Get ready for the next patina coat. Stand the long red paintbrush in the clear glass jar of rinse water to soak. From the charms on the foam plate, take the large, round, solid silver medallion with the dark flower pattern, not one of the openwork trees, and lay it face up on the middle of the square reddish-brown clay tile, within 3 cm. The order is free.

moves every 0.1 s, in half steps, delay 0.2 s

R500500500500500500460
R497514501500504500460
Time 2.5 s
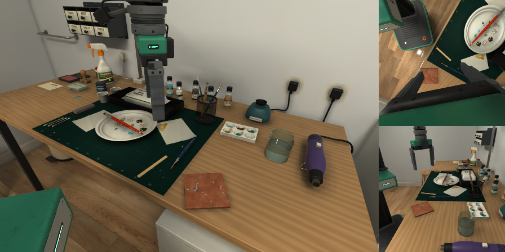C532 R481551350500600500471500596110e439457270

R494536506501512503460
R488562515501522504500
R482582525502530507460
R472594535502534507460
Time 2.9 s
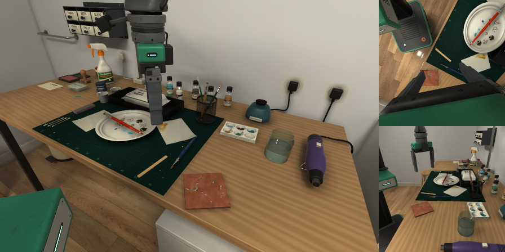C532 R480556350499600500476499597099e440458271

R466596541502536507460
R458588551502538507460
R452578561504538506467
R446564572504536506500
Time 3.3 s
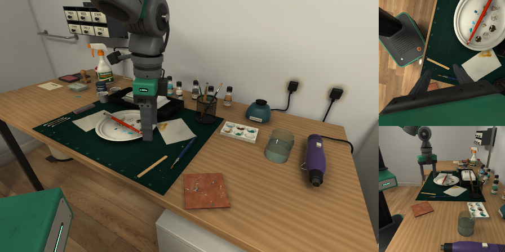C532 R474576358494600501502499600063e444463281

R440550578504536508500
R438534584504536508500
R434520589504538506500
R431506590504536506500
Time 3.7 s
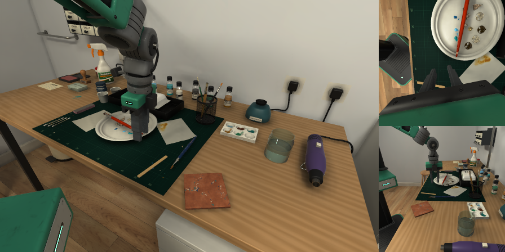C532 R462589373490599504528499596034e445471293

R434496589504534508500
R442490577504530508500
R455488560504524506500
R471492538503516503500
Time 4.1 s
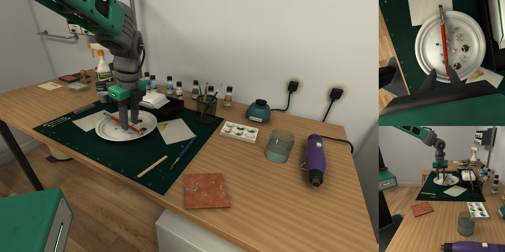C532 R448590391487599507552500585034e443478304

R488500517
R498504506
hold
R500500500
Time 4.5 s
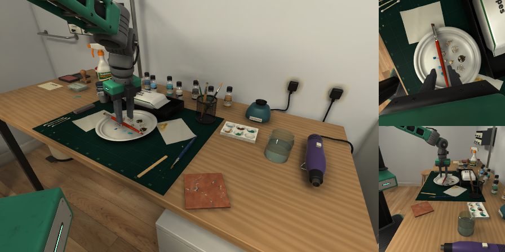C532 R443589397486599510560501580034e441481309

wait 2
R500502500
R501518504
R501536509500498500500
R499542508
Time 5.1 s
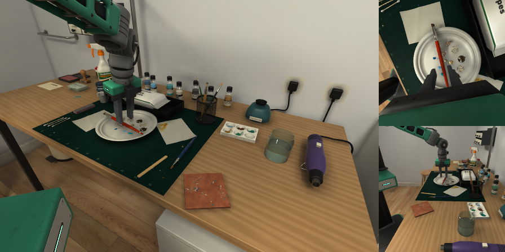C532 R443590398486598510560500580034e441481309

R496534505
R497520501
R499506502
hold
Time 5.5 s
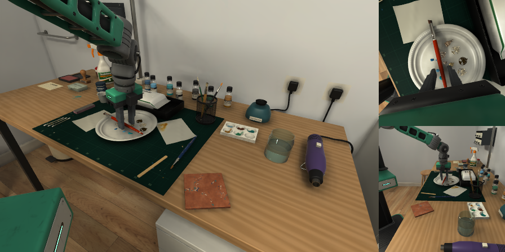C532 R442597399486599510559501581034e441486312

R500500500500500500466
hold
hold
hold
hold
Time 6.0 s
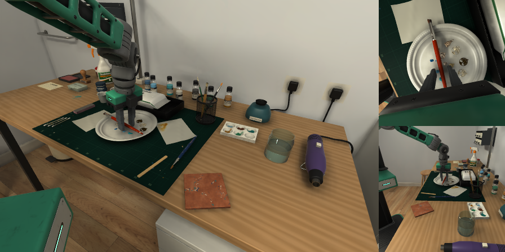C532 R442598399486599510559500581034e441486312

hold
hold
hold
hold
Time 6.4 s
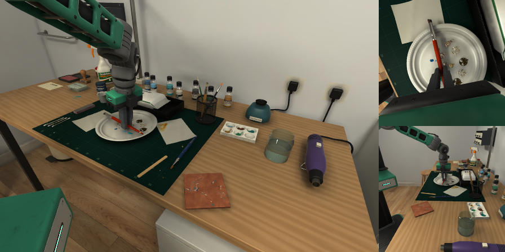C532 R442598399486599510559500581011e441486312

hold
R503478499501496496500
R510458495501492492500
R540452489506490489500
R573464480510490489500
R598478476514490490500
